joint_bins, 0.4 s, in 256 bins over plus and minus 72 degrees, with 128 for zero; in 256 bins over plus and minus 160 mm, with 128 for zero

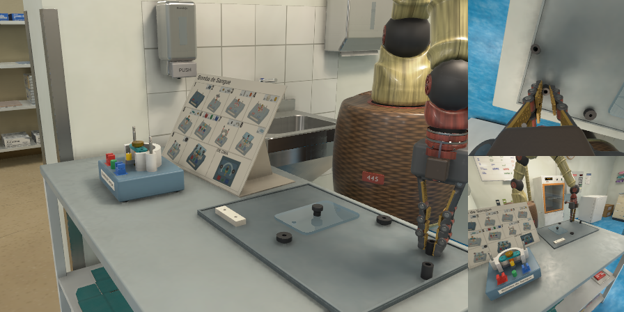R joints -25 27 36 86 0 31 25, 551 239 35, 0 -1 -100, 0 -100 1, 16. Torso joints 313. Camera 1337 393 401, -76 -58 -28, -61 79 0

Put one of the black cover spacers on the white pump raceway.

128 127 128 128 128 128 128 14 128
